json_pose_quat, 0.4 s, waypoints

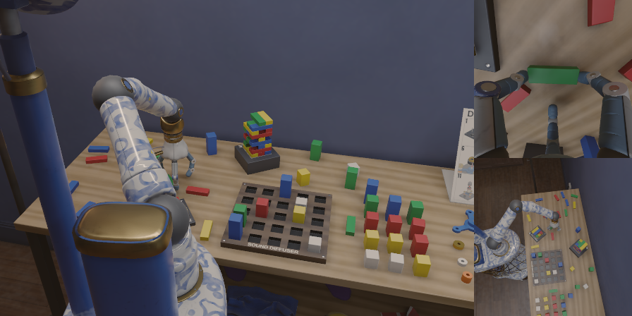R 575 75 21, -1 0 -100, 99 13 -1, 79, tips 0 -50 146, 42 27 146, -37 21 146. Base. Camera -674 -199 915, 84 5 -54, 6 -100 0
{"arm": {"position": [0.575, 0.075, 0.021], "rotation": [0.002, -0.658, -0.753, 0.004], "gripper": 0.079, "thumb": [0.000, -0.050, 0.146], "index": [0.042, 0.027, 0.146], "middle": [-0.037, 0.021, 0.146]}, "base": [0.000, 0.000, 0.000]}

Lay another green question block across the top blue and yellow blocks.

{"arm": {"position": [0.551, 0.076, 0.059], "rotation": [0.001, -0.567, -0.824, 0.003], "gripper": 0.077, "thumb": [0.000, -0.047, 0.146], "index": [0.041, 0.023, 0.147], "middle": [-0.038, 0.022, 0.147]}}
